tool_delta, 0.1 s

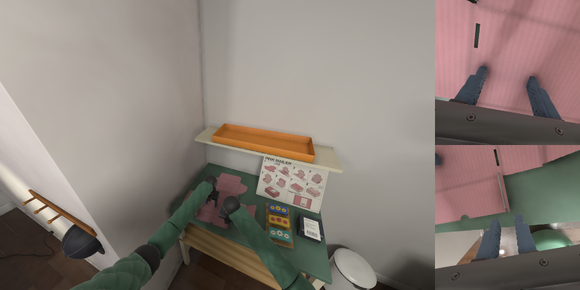R 64 821 528, -1 98 22, 94 8 -32, 22. L -45 895 710, 0 100 0, 94 0 -34, 60. Base. Camera 909, 0 50 86, 100 0 0

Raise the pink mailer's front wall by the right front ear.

R500500514 L498500513500500500501 B500500500
